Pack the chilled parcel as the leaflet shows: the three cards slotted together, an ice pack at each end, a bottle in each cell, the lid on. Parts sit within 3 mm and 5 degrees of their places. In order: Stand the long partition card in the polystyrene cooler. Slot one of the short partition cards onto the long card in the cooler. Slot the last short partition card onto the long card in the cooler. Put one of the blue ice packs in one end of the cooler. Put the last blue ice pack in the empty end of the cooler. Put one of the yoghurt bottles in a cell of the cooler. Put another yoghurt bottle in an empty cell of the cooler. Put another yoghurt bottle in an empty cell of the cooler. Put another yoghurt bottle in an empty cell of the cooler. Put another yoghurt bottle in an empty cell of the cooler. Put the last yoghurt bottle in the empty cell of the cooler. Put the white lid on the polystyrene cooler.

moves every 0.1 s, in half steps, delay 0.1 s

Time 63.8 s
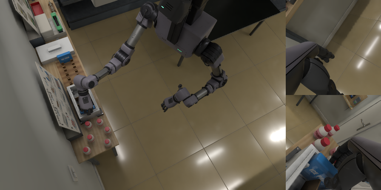C568 R435847363477596483547496412031t515524624i523571626m505569625r489540566l473538559e491812443 L583873385533594501594467509096t515512623i526395624m505394625r484394622l460398603e661829417

R497468507
R485460526
R469470556
R458482581
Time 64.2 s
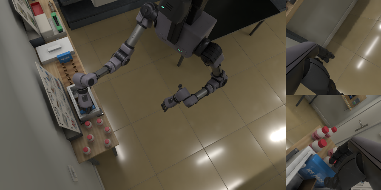C568 R434841365477596483547496412031t515524624i523570626m505570625r489540566l473538559e490812444 L583873385533594501594467509096t515512623i526395624m505394625r484394622l460398603e661829417

R454490592
R453496594
R451498594
R450498599502502500500
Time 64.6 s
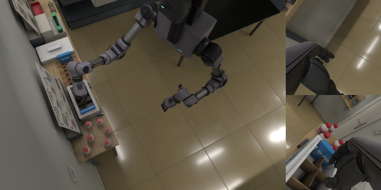C568 R423838387477596483547496412031t515524624i523570626m505570625r489540566l473538559e479815464 L583873385533594501594467509096t515512623i526395624m505394625r484394622l460398603e662829417

R451496596
R451498594
R451498596
R451498596
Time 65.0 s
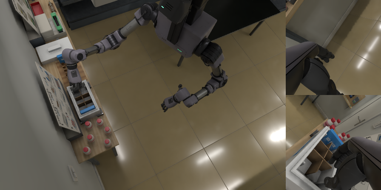C568 R414837406476596484547497412031t515524624i523570626m505570625r489540566l473538559e472814479 L583873385533594501594467509096t515512623i526395624m505394625r484394622l460398603e662829417

R451498596
R449498597
R449498597498502500500
R451500596
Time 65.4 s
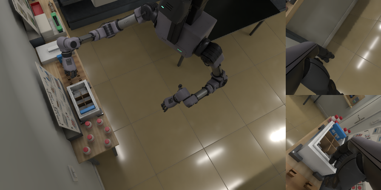C568 R403837427477596484547497412031t515524624i523570626m505570625r489540566l473538559e466808498 L583873385533594501594467509096t515512623i526395624m505394625r484394622l460398603e662829417

R449502597
R449502597
R451500594
R453500594
